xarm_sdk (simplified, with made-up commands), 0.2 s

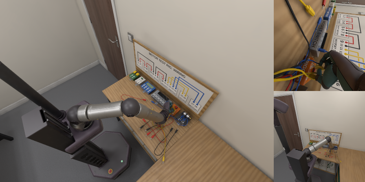R 703 -254 877, 80 -31 -51, 37 93 0, 1, tips 16 35 106, 19 57 108, 7 45 63, -10 43 56, -22 42 51. Base. Camera 174 -523 1862, 33 50 -80, 78 -62 -7
arm.set_servo_cartesian([702.6, -254.1, 876.5, 179.7, 59.1, 158.3])
arm.set_gripper_position(9)
arm.move_thumb(15.9, 34.9, 106.0)
arm.move_index(18.8, 56.7, 108.0)
arm.move_middle(6.7, 45.0, 62.8)
arm.move_ring(-10.1, 43.4, 56.0)
arm.move_little(-22.3, 42.1, 51.1)
base.move(0.0, 0.0, 0.0)

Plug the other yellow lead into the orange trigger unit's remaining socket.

arm.set_servo_cartesian([700.5, -256.0, 866.8, 179.8, 59.0, 158.3])
arm.set_gripper_position(0)
arm.move_thumb(20.5, 56.5, 92.5)
arm.move_index(23.0, 36.1, 93.4)
arm.move_middle(6.7, 44.5, 63.4)
arm.move_ring(-10.1, 43.4, 56.4)
arm.move_little(-22.0, 42.0, 51.4)
